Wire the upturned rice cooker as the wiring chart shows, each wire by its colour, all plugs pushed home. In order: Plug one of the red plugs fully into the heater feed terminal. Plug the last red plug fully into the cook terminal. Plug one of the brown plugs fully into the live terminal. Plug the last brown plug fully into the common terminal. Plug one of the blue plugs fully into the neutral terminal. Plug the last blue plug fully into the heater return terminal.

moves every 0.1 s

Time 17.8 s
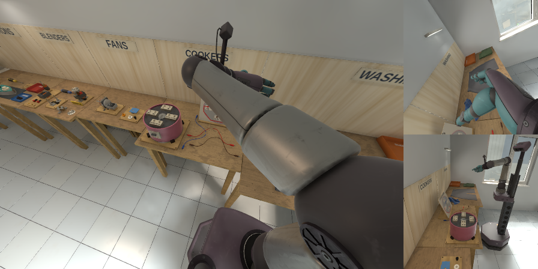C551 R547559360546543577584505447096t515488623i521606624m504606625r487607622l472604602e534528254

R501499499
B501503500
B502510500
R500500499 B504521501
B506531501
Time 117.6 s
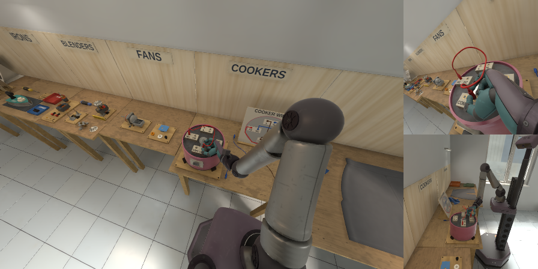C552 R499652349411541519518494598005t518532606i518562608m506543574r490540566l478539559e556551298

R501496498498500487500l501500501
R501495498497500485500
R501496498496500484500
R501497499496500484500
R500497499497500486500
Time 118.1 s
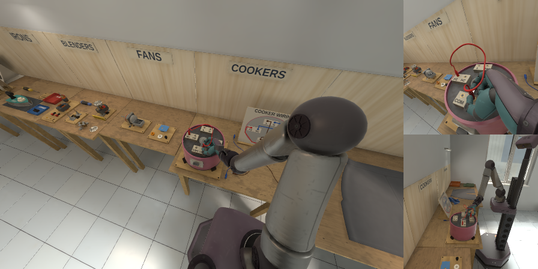C552 R499652348422560517517495598005t517533607i518562608m506543574r490540566l479539560e551543288

R500498499
hold
hold
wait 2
Rt500504500i501495500
R500499499499500500500
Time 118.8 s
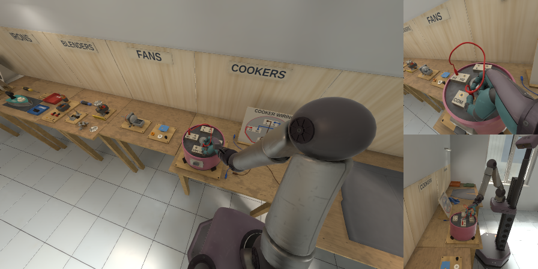C552 R499652348425564516517495598004t517533607i518561608m506543574r490540566l479539560e549541285

Rt500504500
Rt500499499i500499499
Rt501506496i501493496m500500499r500500498l500500498
Rt502514491i503486491m500500497r500500497
Rt503519488i504482488l501500497
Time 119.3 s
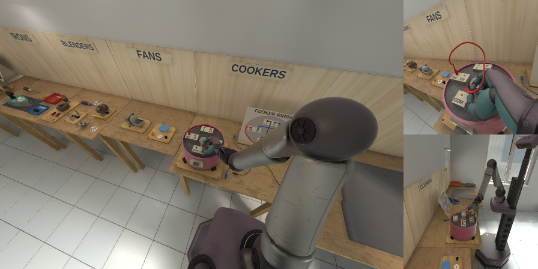C552 R499652348425564515517496599000t518535606i518557607m506543573r490540565l479539558e549540285

Rm500500497r500500497l501500497
Rt502520488m500500497r500500497
Ri504482489m500500497r500500497l500500498
Rm500500497r500500497l500500498
Rt502520487i504482488m500500497r500500497l500500498
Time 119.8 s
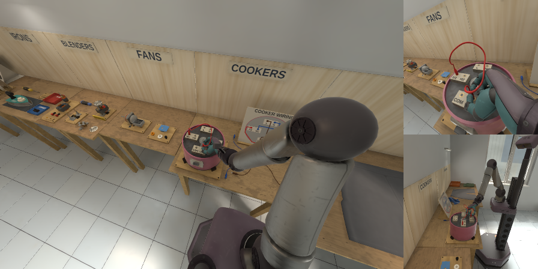C552 R499652349425564516517496598000t518535607i519557608m507543568r490540560l479539554e549540285

R500501498
R500502498i504482488m500500497r500501498l500501498
R500504498
R500505499
R500507499m500501498r499501499l500501499
R501507498
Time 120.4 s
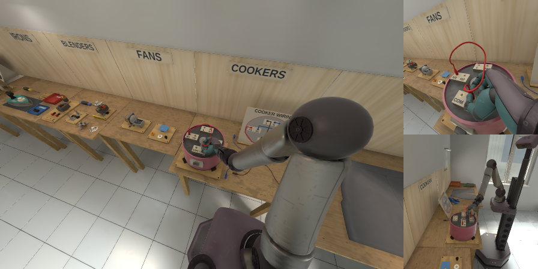C552 R498653348425564517518495598000t519536606i519557608m507544564r490541558l479541552e548542284

R502508497
R502508497m500501499r500501499l500501499
hold
hold
Rt499519489i504481488r500502499
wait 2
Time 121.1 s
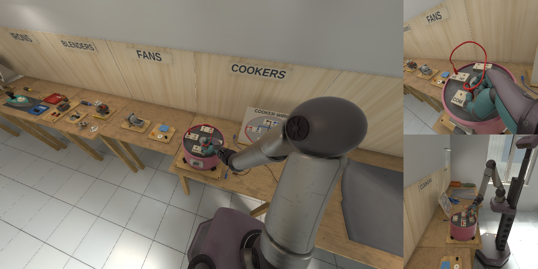C552 R499654348425564517518495598000t522537605i519557608m507545562r490543556l478542551e548543286

R501506496
R501507495
R501508494
R501509494
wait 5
R501508494
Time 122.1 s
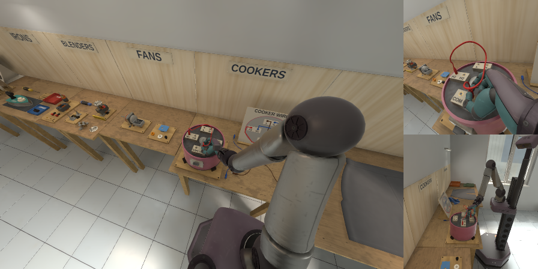C552 R499655348425564517518494598000t523538605i519557608m507545562r490543556l478542551e548543286

R501509493
hold
R500509493
hold
hold
R500507494
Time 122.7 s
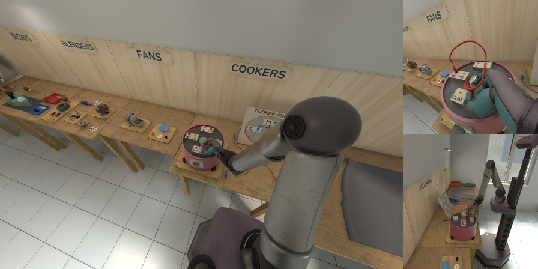C552 R499655348425564517517494598000t523538605i518558609m507545562r490543556l478542551e549543288

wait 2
R500505494t498515491i504482488m500500501r500499501l500500501
R500502494t496505498i501492494m500499505r500498503l501498502
R500501494t495493502i500504498m500497508r500499505l501499505
R501499494500499499500t495488502i499509499m500499508r500498506l500498505
R504498495503497499500t496487502i499509499m500500506l500499503
R508495495506494498500t498492500i499508500m500501505r500500502l500500502
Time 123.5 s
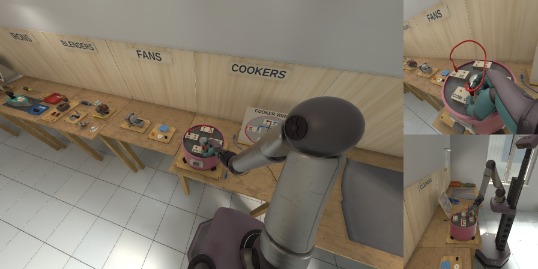C552 R500655347425565516516494599011t518529607i517566607m507543571r490541562l478540556e549542287

R514495493511489497500t500498500i500502500r500500502l500500502
R518495491514486495500r500499503
R522496489517483494500r500499503l500500502e513505506
R523497487517482494500i500499500
R524498486518482494500l501499502
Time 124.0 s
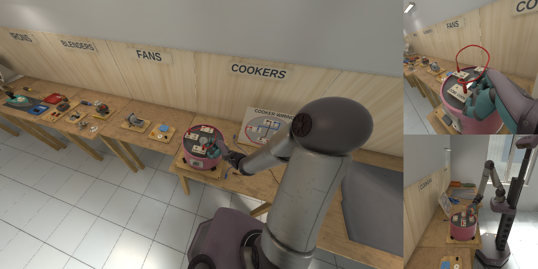C552 R507653344427567514496475597014t518527607i517568607m507544575r490540566l478540559e554543289

R524499486518482494500l501499501
R524500487518482494500
R524502487518482494500
R523503487518482494500
R523504487518482494500
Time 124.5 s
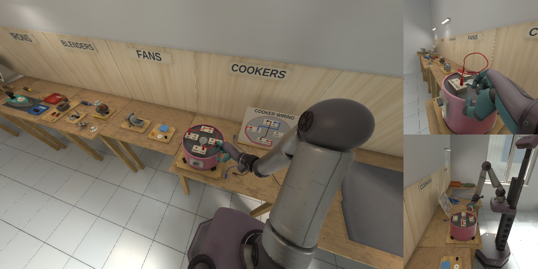C551 R519652339430570514470453583014t518527607i517567607m507544575r490540566l479539560e563546293

R522504488517482494500
R522505488517482494500
R521506489517482494500
R521507489518482494500
R520508489518482494500
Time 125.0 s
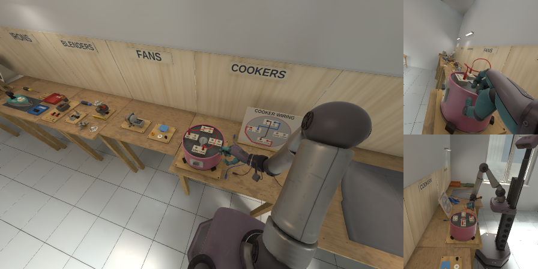C552 R525656335432572514446439558014t518527607i517567607m507544575r490540566l479539560e567552297

R519509490518482494500
R519510491518482494500
R518511492518482494500
R517511492517481494500
R517512492517482494500
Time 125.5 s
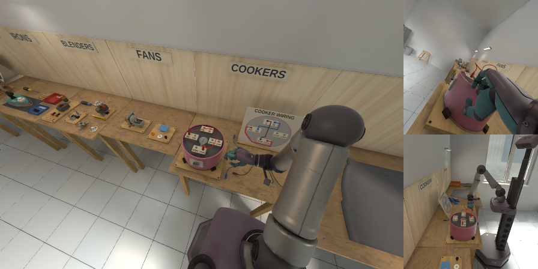C552 R536663331435574516430433525014t518527607i517567607m507544575r490540566l479539560e574559299

R516513493517482494500
R516514493518482494500
R514515494518482494500
R514516495518482494500
R513516496518482494500
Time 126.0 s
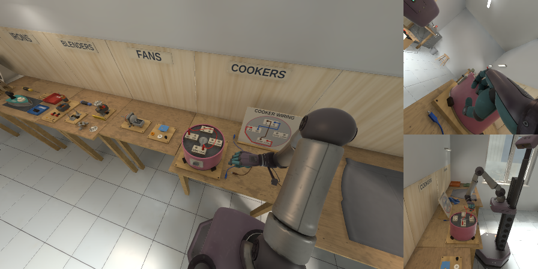C552 R542669329437575519423438489014t518527607i517567607m507544575r490540566l479539560e577564303

R513517496518482494500
R512517496518482494500
R511519497517482493500
R510519498518482493500
R509520499518482493500
